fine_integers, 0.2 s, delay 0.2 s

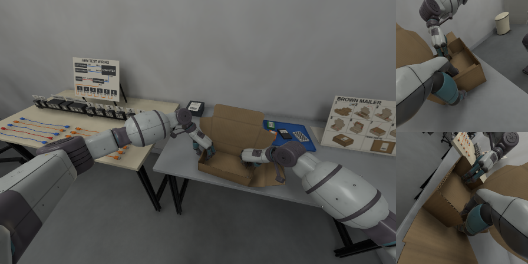R 709 -129 26, 34 -6 -94, 25 97 3, 0, tips 22 46 153, 29 65 154, 6 64 153. L 703 112 29, -1 -5 -100, 13 99 -5, 12, tips 22 -48 151, 29 -81 155, 6 -81 155. Base. Camera 201 20 655, 73 18 -66, 24 -97 0
70893,-12912,2577,3531,27660,-181,0,2202,4623,15324,2950,6453,15409,612,6372,15300,70308,11229,2912,-2061,-31274,765,1216,2169,-4822,15071,2945,-8078,15536,590,-8076,15489,0,0,0

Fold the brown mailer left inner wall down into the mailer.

70846,-12989,1102,3452,27758,-309,51,2300,6366,14761,2932,5478,15035,659,6231,15174,70495,11307,2804,-2031,-31252,760,3138,2166,-3368,15240,2951,-8587,15398,585,-8782,15364,-7,0,0
